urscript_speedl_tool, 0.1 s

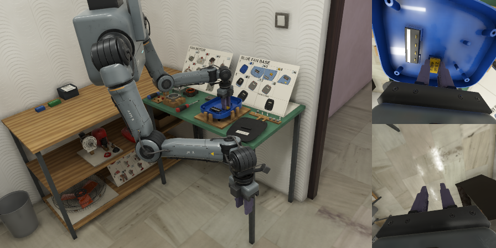R 113 810 773, 0 100 0, 58 0 -82, 32. L 145 862 1630, 0 100 0, 73 0 69, 23. Base. Camera 933, -6 51 86, 99 11 0

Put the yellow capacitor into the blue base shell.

speedl(in_tool([0.000, 0.000, 0.000, 0.00, 0.00, 0.00]), a=5) # right
rq_move(168) # right
speedl(in_tool([0.002, -0.003, 0.004, -0.01, 0.00, -0.03]), a=5) # left
rq_move(155) # left
set_base([0.000, 0.000, 0.00])
